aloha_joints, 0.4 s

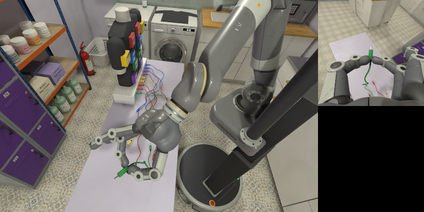R joints -20 17 79 111 132 -20 -57, 56 663 472, -5 79 -61, 97 20 17, 4, tips 0 -15 158, 30 95 176, 0 12 161, -30 102 174. Torso joints 860. Base. Camera -100 689 887, 51 -39 -76, -58 -82 3
[-0.352, 0.304, 1.374, 1.939, 2.311, -0.353, -0.997, 0.03, 0.000, -0.015, 0.158, 0.030, 0.095, 0.176, 0.000, 0.012, 0.161, -0.030, 0.102, 0.174, 0.860, 0.000, 0.000, 0.000]

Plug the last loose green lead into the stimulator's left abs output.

[-0.352, 0.303, 1.373, 1.940, 2.309, -0.351, -0.997, 0.00, 0.000, 0.003, 0.146, 0.030, 0.095, 0.176, 0.000, -0.016, 0.141, -0.030, 0.107, 0.170, 0.860, 0.000, 0.000, 0.000]
